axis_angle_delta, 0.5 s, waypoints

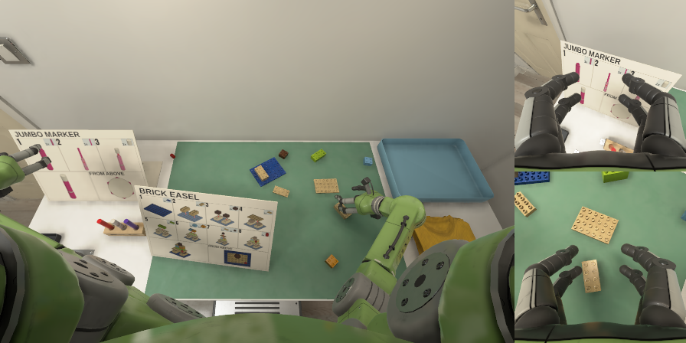R 450 -340 69, 53 27 -81, 45 -89 0, 61, tips 18 -39 147, 18 38 147, -18 39 146, -18 -38 146. L 436 621 356, 77 28 -57, 34 -94 0, 62, tips 18 39 147, 18 -39 147, -18 -39 147, -18 39 147. Base. Head 0 60. Camera 98 1 873, 50 0 -87, 0 -100 0

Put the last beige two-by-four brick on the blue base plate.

right position: -1.9 1.1 0.2; rotation: 0.40 -0.74 0.55 13.6; gripper: 6.1; thumb: 0.0 0.0 0.0; index: 0.0 0.0 0.0; middle: 0.0 0.0 0.0; ring: 0.0 0.0 0.0
left position: 0.0 0.0 0.0; rotation: 0.96 0.18 0.21 0.1; gripper: 6.2; thumb: 0.0 0.0 0.0; index: 0.0 0.0 0.0; middle: 0.0 0.0 0.0; ring: 0.0 0.0 0.0
base: 0.0 0.0 0.0
